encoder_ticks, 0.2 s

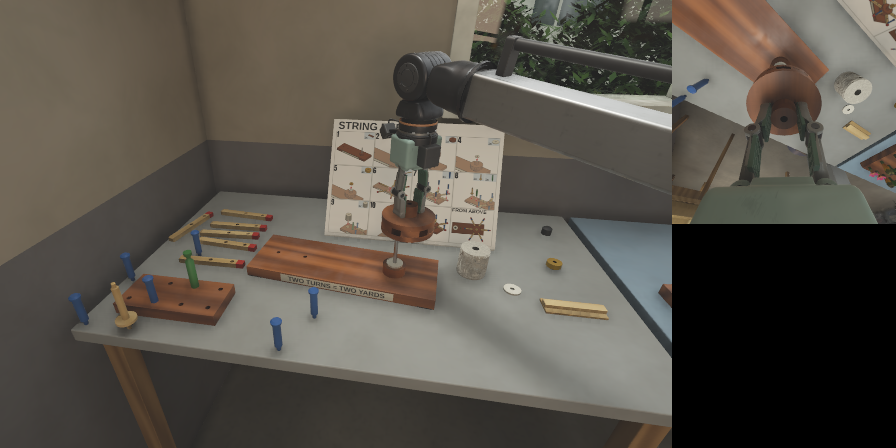R joints 44 97 177 260 0 -97 11, 691 -617 186, 0 0 -100, -82 -57 0, 31. Torso joints 558. Base. Camera 738 11 494, 13 -86 -49, -99 -15 0
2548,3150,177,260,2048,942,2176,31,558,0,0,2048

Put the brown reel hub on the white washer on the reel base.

2546,3146,187,269,2049,949,2179,22,558,0,0,2048
